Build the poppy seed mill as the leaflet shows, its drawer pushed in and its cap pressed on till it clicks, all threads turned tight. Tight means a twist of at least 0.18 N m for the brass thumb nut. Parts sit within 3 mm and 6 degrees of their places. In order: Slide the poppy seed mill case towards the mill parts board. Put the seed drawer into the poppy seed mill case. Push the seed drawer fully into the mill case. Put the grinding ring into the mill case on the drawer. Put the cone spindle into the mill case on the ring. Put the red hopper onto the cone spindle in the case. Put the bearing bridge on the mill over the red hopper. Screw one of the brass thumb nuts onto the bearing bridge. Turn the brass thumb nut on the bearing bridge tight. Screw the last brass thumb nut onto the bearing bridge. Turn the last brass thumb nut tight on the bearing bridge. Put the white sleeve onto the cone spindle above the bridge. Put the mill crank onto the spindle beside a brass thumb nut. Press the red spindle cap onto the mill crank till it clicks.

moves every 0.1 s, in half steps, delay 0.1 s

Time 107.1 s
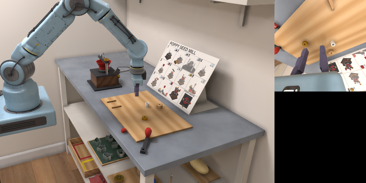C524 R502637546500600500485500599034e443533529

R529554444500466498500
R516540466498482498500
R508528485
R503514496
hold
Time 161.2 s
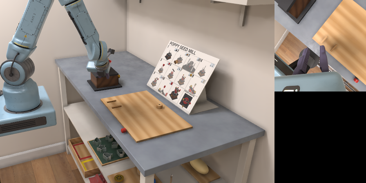C524 R465625567517580558597499474030e417514533

R516524423536538483500
R519528415536540479500
R523530408535544475500e554568386
R525534396535546471500
R526540384534548467500
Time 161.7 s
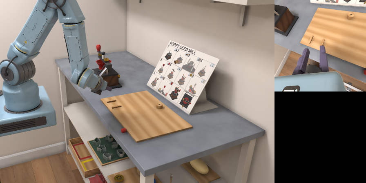C524 R471632545551553568580499440030e430525509

R525546378530544466500
R525548376524536469500
R525554380515524478500e481602383
R524560388507512489500e480578418
R523556412e492558453
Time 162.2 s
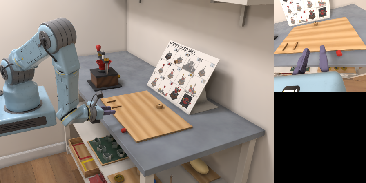C524 R478645512583519552553500415030e435555472

R524552436e502548471
R522540467
R515522490
R508508501
hold
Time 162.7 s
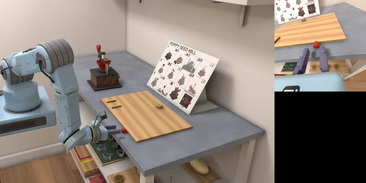C524 R484657498584517552552500415030e435567464

hold
hold
hold
R505508507
R512514515
R520514518
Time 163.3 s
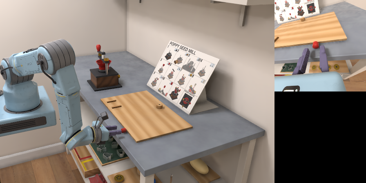C524 R485658499584517551552500415030e436568464

R525510519
R522506515
R515504510
R505502507
hold
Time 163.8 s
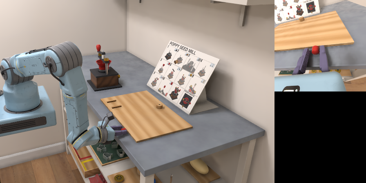C524 R490660503584517551552500415030e440571468

R498500502
hold
R500500500500500500470
hold
R498500500
hold
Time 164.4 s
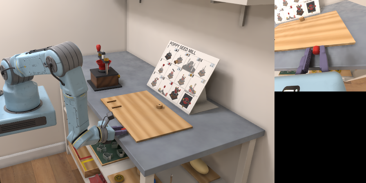C524 R490660503584517551552500415019e441571468

R500500500
hold
hold
hold
R500488502
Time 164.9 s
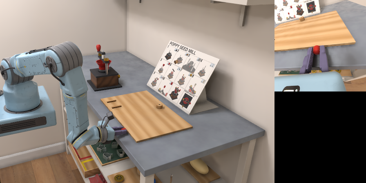C524 R490660503584517551552500415018e441571468

R497474510498498502500
R493458537497496504500
R486448568493492509500
R480446595488486518500
R474448614483482524500e510396612
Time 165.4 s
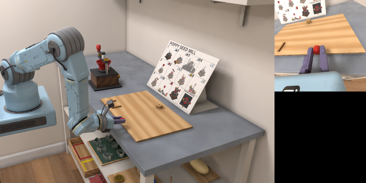C524 R488650514581524554556500417018e441560475

R471450625479478529500e498390631
R469452625476474531500e482388645
R471454621472472532500e462394646
R471456619470472532500e443404638
R471460608469474528500e434422615
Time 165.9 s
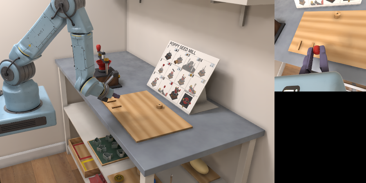C524 R479637547556556561574500432018e438531511

R474464596471476524500e436442583
R478468583472478522500e444458553
R482476565476482517500
R486480552481486512500
R488480550483486510500e474486546
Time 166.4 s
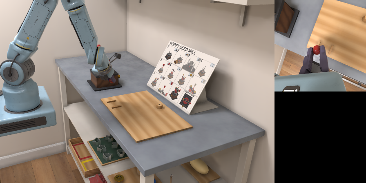C524 R473629570531580552586500449018e422516532

R489480554481486510500e471486560
R487482554481488510500e474490562
R486482552481488510500
R486480552481486510500
R486480552481486508500
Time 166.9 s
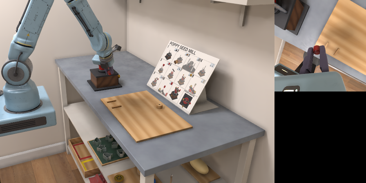C524 R469623585517590540592500461018e414513546

R487480554479486509500
R484478563477484509500
R482476569473484507500
R481472573473484507500
R479466591469480508500
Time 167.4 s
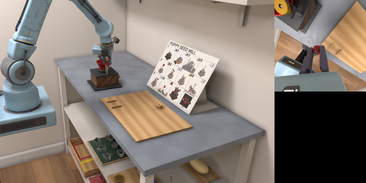C524 R464617601506598521597500474018e407513562

R475462608465476508500
R474462616465476507500
R476464614468478504500
R478472600476484503500
R484482577484490502500
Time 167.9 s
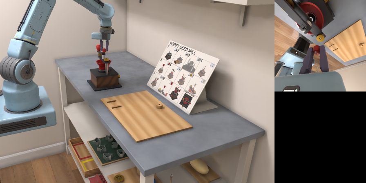C524 R457606630499600491600500494018e403521584

R490492550
R494500529498498500500
R498502512
hold
hold
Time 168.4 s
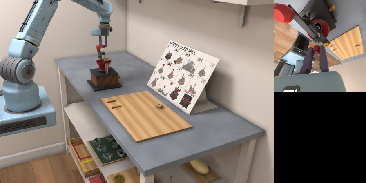C524 R455605640499599485600500497018e403527592

R500500500
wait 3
R500506500
R500512500
R498516500
R498518500
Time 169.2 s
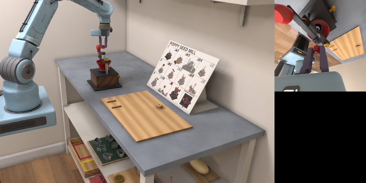C524 R455606640499599485600500497018e403527593

R500520500
R500518500
R500514500
R500512500
R500510500
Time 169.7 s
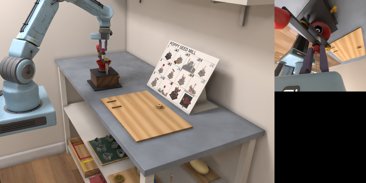C524 R455611640499599485600500497018e404528594

R500514500
R500516500
R500516502
hold
hold
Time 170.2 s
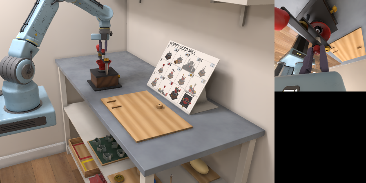C524 R455611640499599485600500497018e404528594

R500514500
R500510500
R500504500
R500498502
R498494502
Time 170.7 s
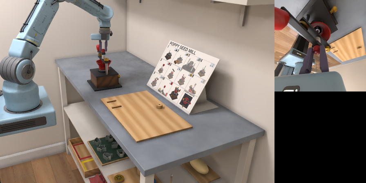C524 R455611640499599485600500497018e404528594

R498492500
hold
hold
hold
hold
hold
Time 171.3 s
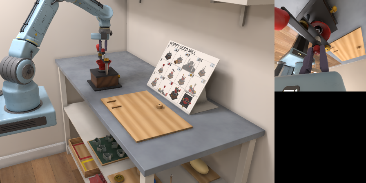C524 R455610640500599485600500497018e403528594

R500500500
R500502500
R500504500
hold
hold
R500500500
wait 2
R500500500500500500510
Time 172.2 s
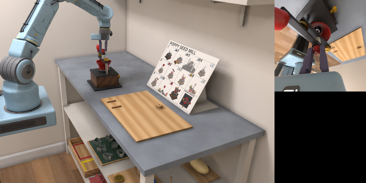C524 R455611640499599485600500497018e403528594

R500500500500500500508
hold
hold
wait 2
R500496502
R502490502
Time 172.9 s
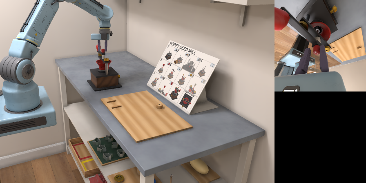C524 R455611640499599485600500497026e404528594

R500470502
R496452497
R474444473
R455446445500500500519
R440454423
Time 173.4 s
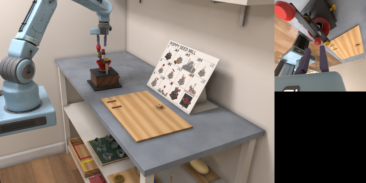C524 R453602638499599485600500497026e401524590

R433468414
R440480423
R452488436
R468494458
R481498476
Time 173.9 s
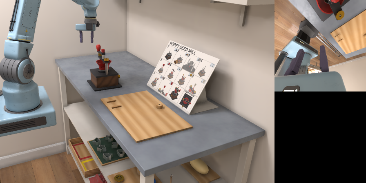C524 R438594618500599486600500497045e388510570

R491500491
hold
R500500500
hold
hold
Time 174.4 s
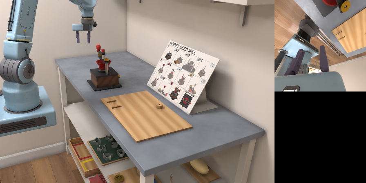C524 R435594615499599485600500497045e387509567

hold
hold
hold
hold
hold
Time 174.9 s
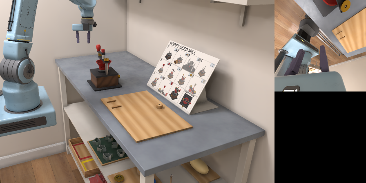C524 R435594615499599485600500497045e387509567

done
